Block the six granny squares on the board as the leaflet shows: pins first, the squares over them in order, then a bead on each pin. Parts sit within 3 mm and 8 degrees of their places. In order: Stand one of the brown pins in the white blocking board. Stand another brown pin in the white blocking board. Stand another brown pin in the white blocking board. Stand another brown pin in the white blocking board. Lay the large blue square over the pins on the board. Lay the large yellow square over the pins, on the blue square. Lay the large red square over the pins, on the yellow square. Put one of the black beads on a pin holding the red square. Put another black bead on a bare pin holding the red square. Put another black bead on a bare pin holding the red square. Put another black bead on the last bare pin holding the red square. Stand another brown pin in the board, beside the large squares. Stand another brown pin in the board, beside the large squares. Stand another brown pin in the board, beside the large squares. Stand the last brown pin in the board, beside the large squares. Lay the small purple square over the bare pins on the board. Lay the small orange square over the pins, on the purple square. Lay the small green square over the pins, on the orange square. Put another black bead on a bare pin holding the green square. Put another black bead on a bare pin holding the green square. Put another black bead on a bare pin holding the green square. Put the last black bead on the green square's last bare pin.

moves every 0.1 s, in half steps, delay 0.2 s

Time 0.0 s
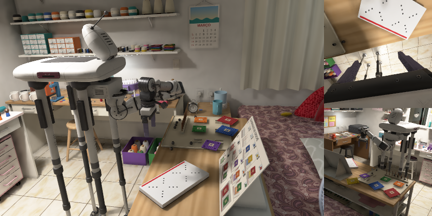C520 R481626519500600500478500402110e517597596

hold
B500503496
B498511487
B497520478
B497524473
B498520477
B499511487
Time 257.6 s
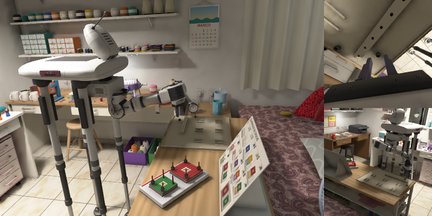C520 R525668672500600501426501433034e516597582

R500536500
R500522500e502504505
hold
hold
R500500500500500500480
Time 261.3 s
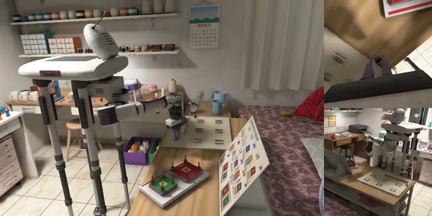C520 R513656552501600501426501432019e435599510

R488490386e458506502
R488488386e464502502
R489488384e471502503
R489488384e480502502
R488490386
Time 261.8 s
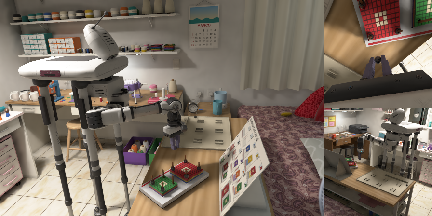C520 R511653522501600500426501432019e421602510

R488490386
R488492386e503504499
R488494386e512500498
R489496389e519500497
R490506411
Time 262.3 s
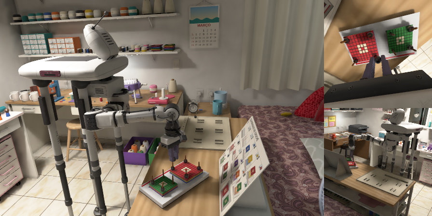C520 R508651492501600500426501432019e418603510

R494512437
R499510467
hold
hold
hold
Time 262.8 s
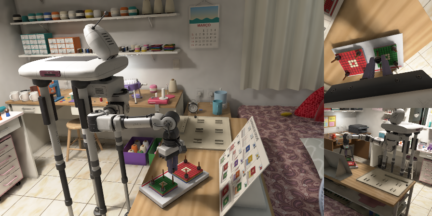C520 R506652474501600500426501432019e422605509

hold
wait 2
R498514504
R497526507
R497528507
R498524506
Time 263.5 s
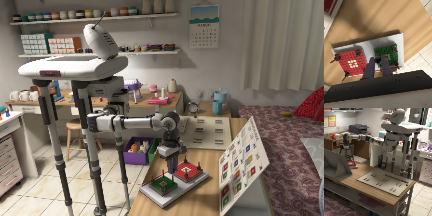C520 R506654475501600500426500432019e422606509

R499526502
R500530500
R500536500e501508498
R502540501e501510498
R500534500
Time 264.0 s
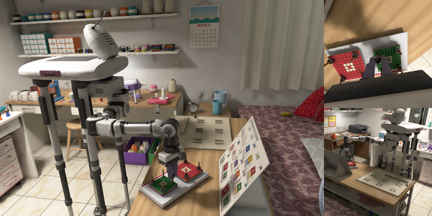C520 R505661476501600500426500432019e420610508

R500526500500500500500
R500514500
hold
hold
hold
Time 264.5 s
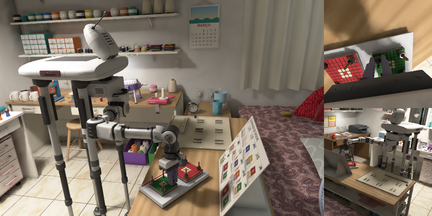C520 R505668476501600500426500433019e420613508

R500500500500500500514
hold
hold
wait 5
R500476500
R501450503
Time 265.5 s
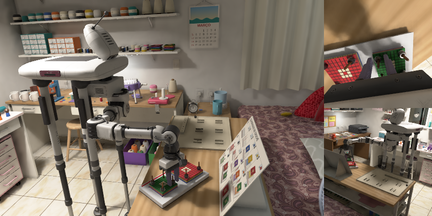C520 R506668476501600500426500433033e420613508

R504434515500496500500
R509432534500492500500e502462505
R518446564500484500500e502464505
R522462592500476500504
R526478607502472501500
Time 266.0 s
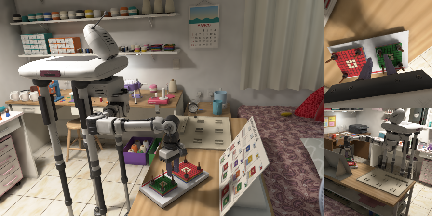C520 R506656479501600500428500430033e420607509

R527488609502470501500e511492500
R531496611502470501500e520490500
R529498610500468500500e529494499
R529502610500468500497e533496499
R529504610502468501500e538498499
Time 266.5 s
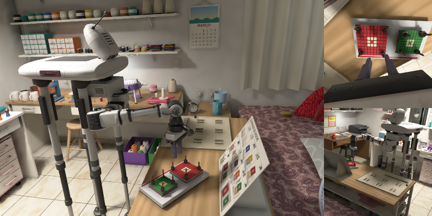C520 R513650506500600500447500415037e422603509

R528504612502466501507e546502498
R529506610502466501500e552498500
R529508610502466501500
R527508609500464500500
R527508609500464500500
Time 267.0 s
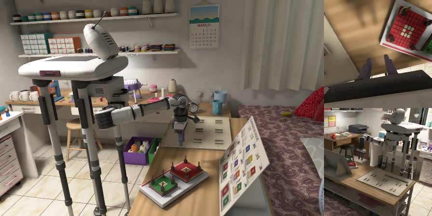C520 R520651535500600500475500403034e434602509

R527510609502464501500e577498513
R529510610502464501500e583494520
R529510610500464500500e586498524
R529510610501464498500e588504529
R527510609503464499500e589504536
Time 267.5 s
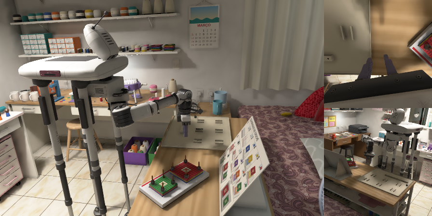C520 R527653564499600500508500400034e453602512

R527512609502462501500e592504544
R529512610500462500500e592502550
R529510610500464500500e592504559
R527510609500464500500e589504566
R527510609502464501500e583504570
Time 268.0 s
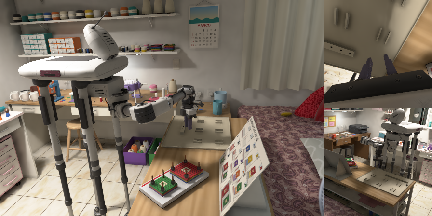C520 R534656594499600500541500409034e478602523

R529512610503464499500e579510575
R529512610501466498500e575512580
R527512609500466500500e569510584
R528512608500466500500e562506589
R528512608501468498500e556508593
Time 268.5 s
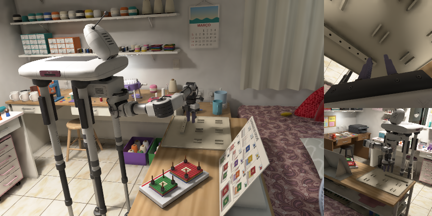C520 R541659623499600500568500427034e500604542

R529512610501468498500e551514596
R527512609500468500500e545514599
R527514609500470500500e537510603
R528514608501470498500e530512604
R530516608503470499500e524518606
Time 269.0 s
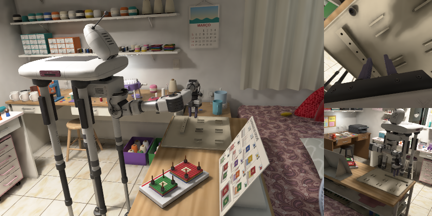C520 R549662652499600499587501451034e515607568

R528518603503472499500e517518603
R523520584501478498500e509514586
R516520559501486498500e504514562
R509512530500494500500e500504535
Re501502513
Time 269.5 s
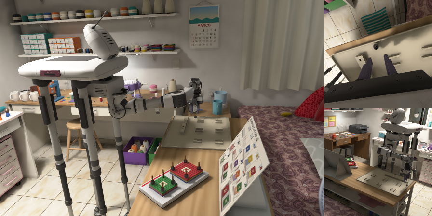C520 R555667679499600500597501474034e520611595

R502498501501500498500
hold
hold
hold
hold
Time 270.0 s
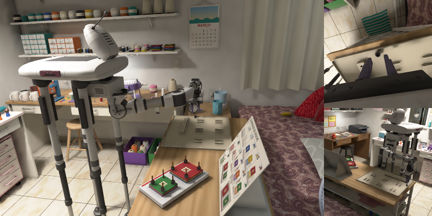C520 R556669683499600500597501477034e520611600

hold
R499516497
R500532496501498498500
R500536496
R501528498
R500522500
R499518502
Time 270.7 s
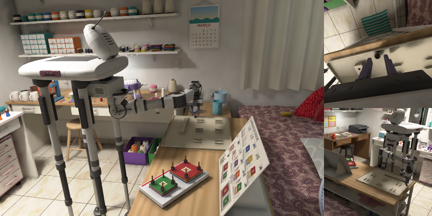C520 R556674682500600500597500478034e520614598

R499512502
hold
hold
R500500500500500500480
hold
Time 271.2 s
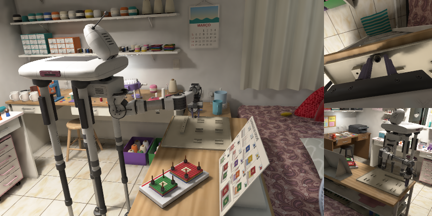C520 R556677682500600500597500478034e521616598

hold
hold
hold
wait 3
R499480497
R497460492500502500500e499474493
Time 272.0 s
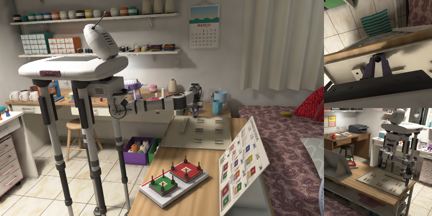C520 R556677682500600500597500478019e521616598

R487458464500510500500e497468462
R477468431500518500500e495478426
R471478405499526502500e489486399
R468480397499528502500e480482394
R465484394499530502500e473486391
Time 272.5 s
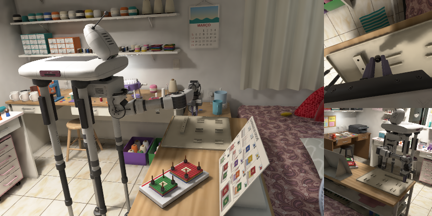C520 R553669673501600500595499469019e520611590

R466486392499530502500e467486394
R466486392499532502500e460486396
R465486394499532502500e452484399
R466486392499532502500e446486403
R466488392499534502500e439488404
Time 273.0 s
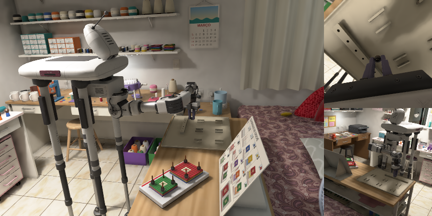C520 R544665645500600500583500444019e513607562

R466488392500536500500
R466488392500536500500
R465488394499534502500e422490419
R465488394499534502500e417490425
R465488394499536502500e409490428
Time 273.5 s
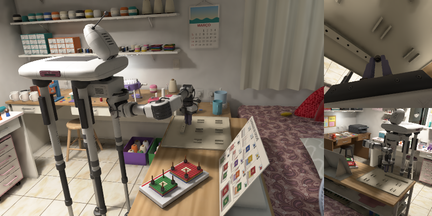C520 R535662616501600500562500421019e496605537

R466490392500536500500e404496435
R466490392500536500500e401498442
R465490394499536502500e400498449
R464488396499536502500e401498458
R465488394499536502500e399498466
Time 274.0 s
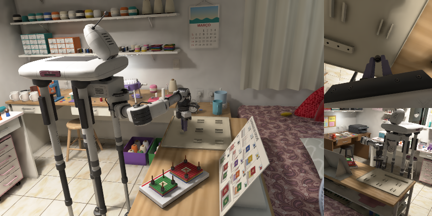C520 R526659588500600500533500406019e471603519

R465490394500536500500e397502471
R467490394500536500500e402498480
R467490394499536502500
R465490394497534501500
R465490394498534499500
